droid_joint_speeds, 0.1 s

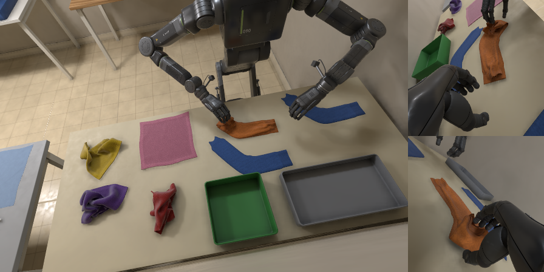R joints -26 62 -15 128 -163 11 -154, 324 -207 40, 38 28 -88, 71 53 47, 55, tips 15 12 124, 21 82 125, 4 82 125, -13 83 122, -28 85 109. L joints 58 50 -65 109 85 -61 -25, 417 130 112, 0 0 -100, -27 96 0, 50, tips 15 -14 124, 21 -79 125, 4 -79 125, -12 -79 122, -27 -81 110. Torso joints 323. Base. Camera 920 -311 910, -50 -1 -87, 15 98 -10

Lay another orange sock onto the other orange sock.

[0.06, -0.05, -0.08, -0.06, -0.02, -0.02, -0.04, 0.43, 0.000, 0.000, 0.000, 0.000, 0.000, 0.000, 0.000, 0.000, 0.000, 0.000, 0.000, 0.000, 0.000, 0.000, 0.000, 0.00, 0.00, 0.00, 0.00, 0.00, 0.00, 0.00, 0.48, 0.000, 0.000, 0.000, 0.000, 0.000, 0.000, 0.000, 0.000, 0.000, 0.000, 0.000, 0.000, 0.000, 0.000, 0.000, -0.001, 0.000, 0.000, 0.00]
